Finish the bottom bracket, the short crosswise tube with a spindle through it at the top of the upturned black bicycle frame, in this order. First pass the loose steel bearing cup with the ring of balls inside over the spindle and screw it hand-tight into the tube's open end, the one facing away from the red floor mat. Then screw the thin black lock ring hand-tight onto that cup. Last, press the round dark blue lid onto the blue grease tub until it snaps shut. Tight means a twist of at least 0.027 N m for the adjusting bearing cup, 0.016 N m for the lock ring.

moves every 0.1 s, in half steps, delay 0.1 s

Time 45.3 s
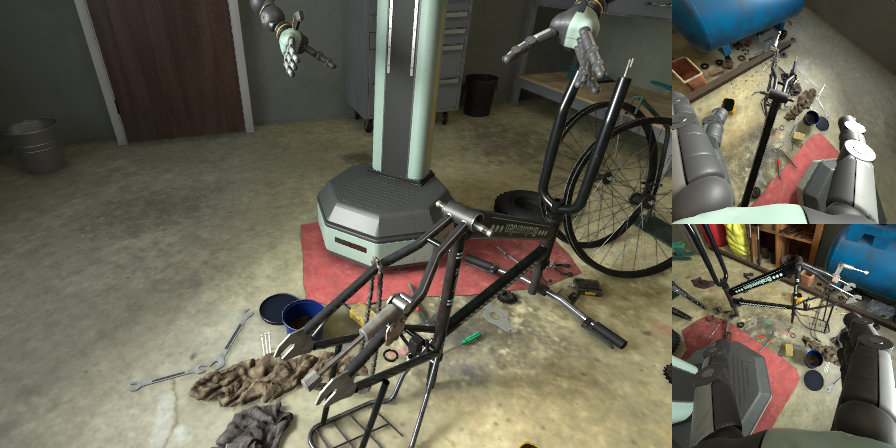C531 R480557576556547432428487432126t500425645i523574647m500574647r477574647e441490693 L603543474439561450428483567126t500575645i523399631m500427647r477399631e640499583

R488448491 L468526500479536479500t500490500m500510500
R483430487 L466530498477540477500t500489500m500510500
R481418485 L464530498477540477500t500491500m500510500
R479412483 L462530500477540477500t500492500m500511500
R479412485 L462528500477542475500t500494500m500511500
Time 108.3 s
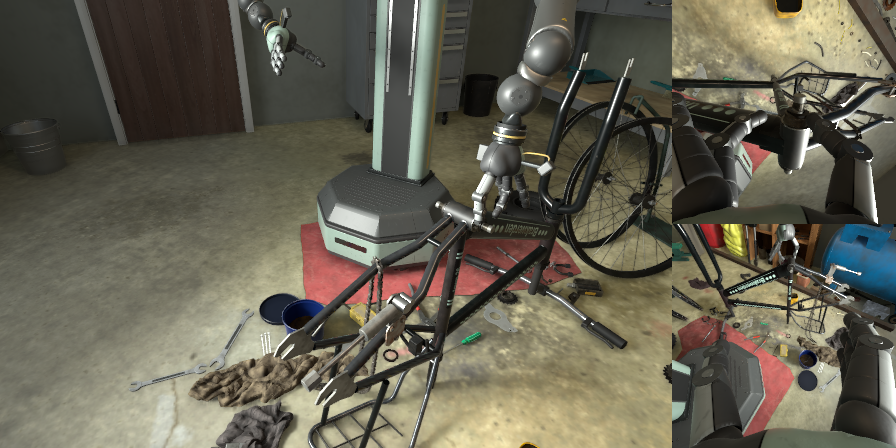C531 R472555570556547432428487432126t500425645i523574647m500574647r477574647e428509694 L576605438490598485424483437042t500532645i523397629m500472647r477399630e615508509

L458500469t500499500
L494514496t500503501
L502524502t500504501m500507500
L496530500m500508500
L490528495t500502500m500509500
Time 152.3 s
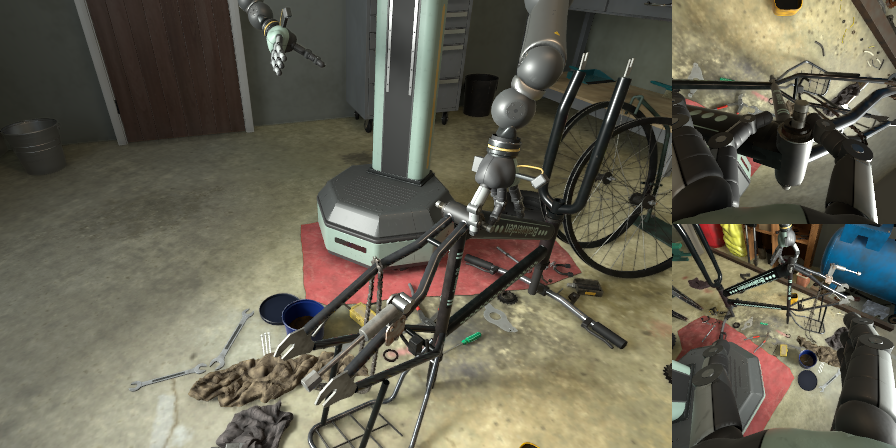C531 R471555570556547432428487432126t500425645i523574647m500574647r477574647e428509694 L575612438490598485424482437039t500536646i523397629m500479645r477399630e613511510

L508472506t500493499e516496505
L515470513t500492499
L508474508t500491499
L467478476t500491498
L439484454t500492498
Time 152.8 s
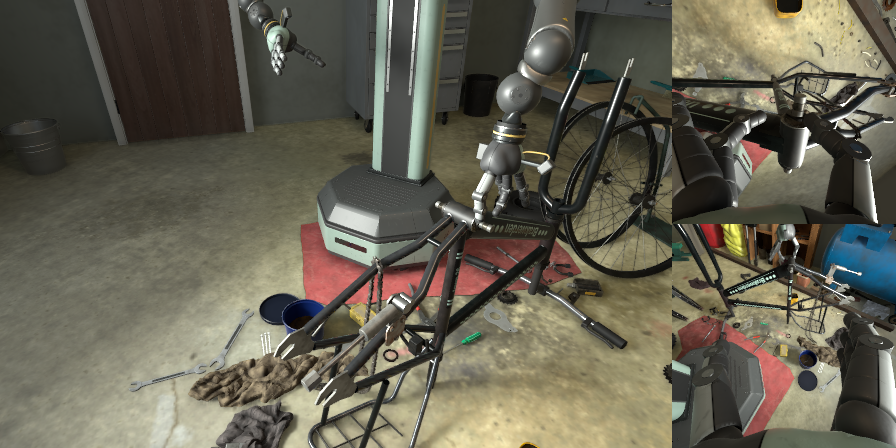C531 R472555570556547432428487432126t500425645i523574647m500574647r477574647e428509694 L574605437490598485424482437040t500530645i523397629m500471646r477399630e615509509

L458498469t500499500
L492514496t500502501
L502524502t500503501m500507500
L498526500m500507500
L492526498t500502500m500507500
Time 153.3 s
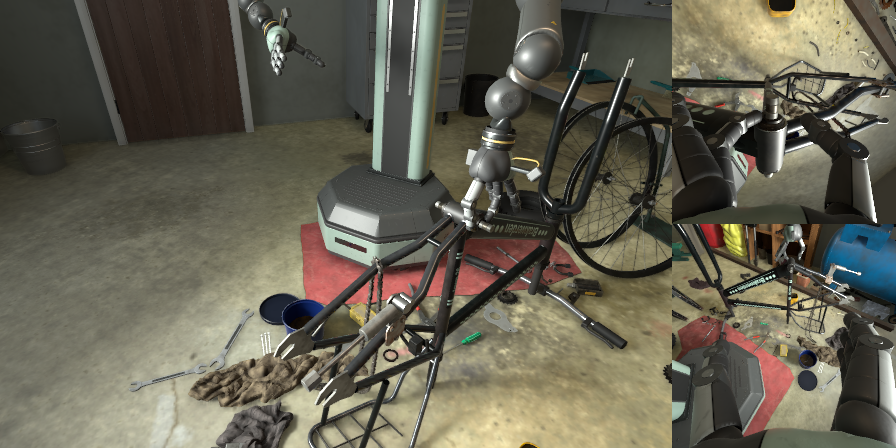C531 R472555570556547432428487432126t500425645i523574647m500574647r477574647e428509694 L570608433491598485424483437044t500529645i523397629m500468646r477399630e606510506

L488522499m500507500
Lm500508500
Lm500510499
L496496500m500511499
hold
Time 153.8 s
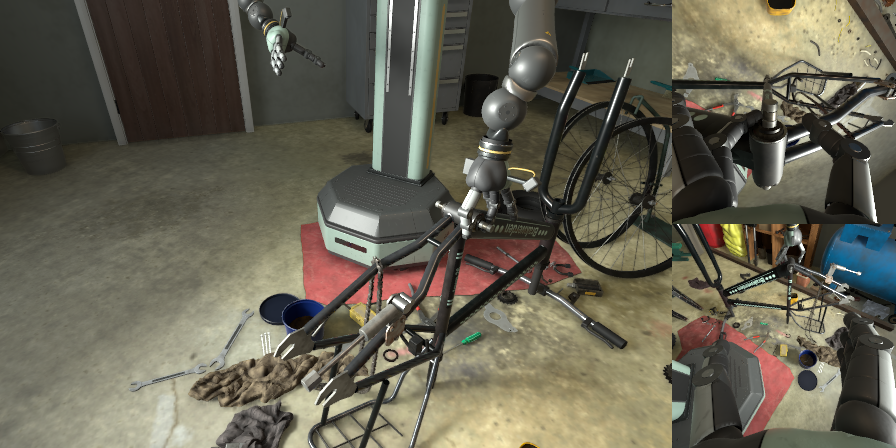C531 R471555570556547432428487432126t500425645i523574647m500574647r477574647e428509694 L569611433491598485424483437045t500531645i523397629m500467648r477399630e604511506

Lm500511498
L504500508m500512498
L530508530
L546510541m500510498
L534496528m500502499
L510482509m500495501
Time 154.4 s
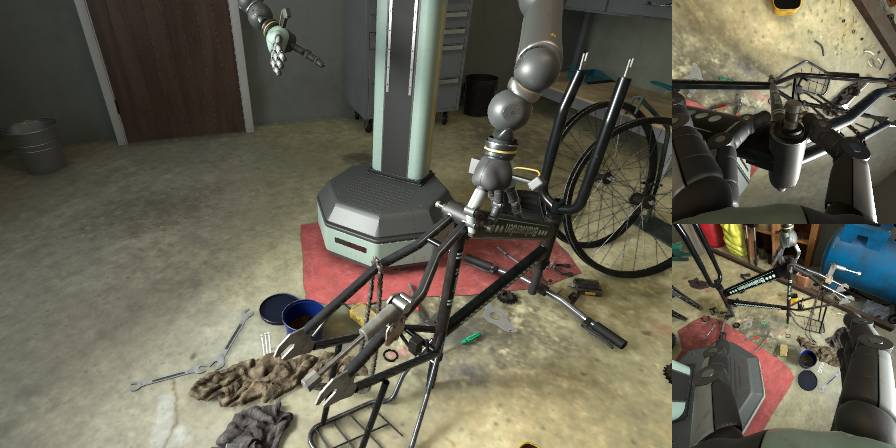C531 R471555570556547432428487432126t500425645i523574647m500574647r477574647e428509694 L575613438490598484424482437038t500534645i523397629m500479646r477399630e613512510

L504476504t500494499m500493501
L508472506t500493499m500494501
L515472515t500492499
L506474508t500491498m500498500
L465478476
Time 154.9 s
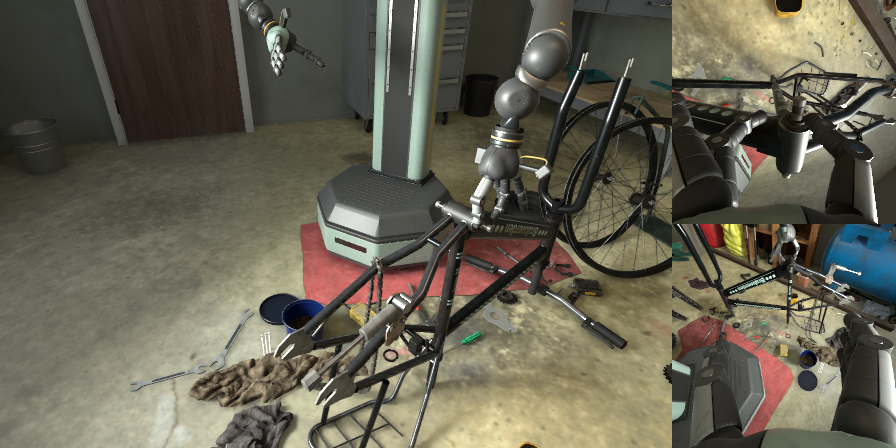C531 R472555570556547432428487432126t500425645i523574647m500574647r477574647e428509694 L577606439490598484424482437045t500535646i523397629m500472647r477399630e618509510

L439482454t500492499
L460498472t500499500
L492516496t500503501
L502524502m500507500
L498526500m500507500
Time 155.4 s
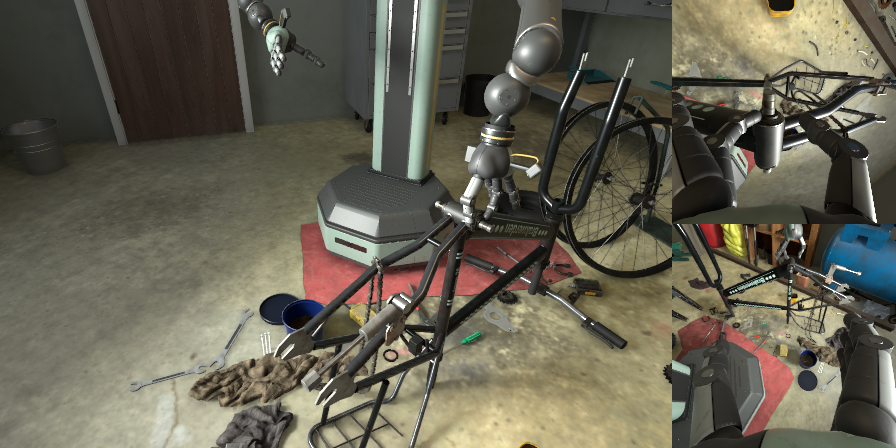C531 R471555570556547432428487432126t500425645i523574647m500574647r477574647e428509693 L570606433491598485424483437044t500528645i523397629m500467646r477399630e607509506

L490526499m500507500
L490522499
Lm500507499
L494504502m500508499
Lm500508499
